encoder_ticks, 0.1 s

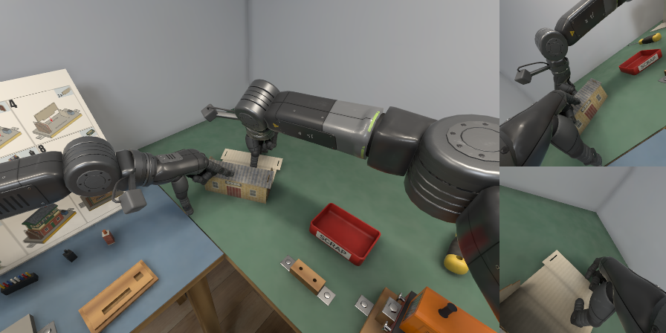R joints 109 2 -100 59 -107 70 -116, 665 31 16, -7 0 -100, 100 -5 -7, 26, tips 17 19 106, 16 77 109, 6 44 75, -10 40 66, -22 39 60. L joints 103 62 -94 117 85 -29 13, 516 122 45, 19 -33 -92, -64 67 -37, 73, tips 15 12 123, 16 -107 123, 6 -44 74, -10 -40 66, -22 -39 60. Torso joints 178. Base. Head 4 30. Camera 171 8 409, 76 6 -64, 7 -100 -1
3285,2075,905,2718,833,2844,732,26,17,19,106,16,77,109,6,44,75,-10,40,66,-22,39,60,3218,2748,978,3374,3010,1714,2193,73,15,12,123,16,-107,123,6,-44,74,-10,-40,66,-22,-39,60,178,0,0,2048,2094,2390

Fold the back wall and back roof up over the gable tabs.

3303,2074,926,2713,868,2872,700,22,17,20,106,17,69,106,6,44,75,-10,40,66,-21,39,60,3219,2745,976,3371,3010,1707,2196,72,15,12,123,15,-110,121,6,-44,74,-10,-40,66,-21,-39,59,178,0,0,2048,2093,2389
